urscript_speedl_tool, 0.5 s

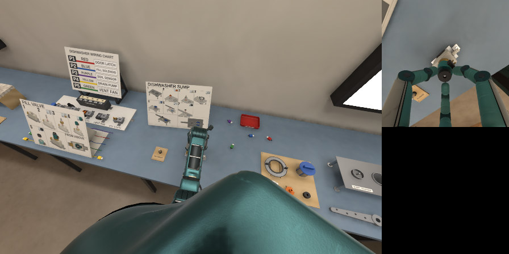R 28 777 414, 1 100 -2, 5 -2 -100, 36, tips 0 -27 152, 23 13 152, -23 13 153. Base. Head -49 54. Camera 1718, 0 81 58, 100 0 0

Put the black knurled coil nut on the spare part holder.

speedl(in_tool([0.000, -0.001, 0.001, -0.01, 0.00, -0.08]), a=5)
rq_move(238)
set_thumb([0.000, 0.015, 0.001])
set_index([-0.013, -0.007, 0.001])
set_middle([0.017, -0.010, 0.000])
set_base([0.000, 0.000, 0.000])
set_head([0.00, 0.00])
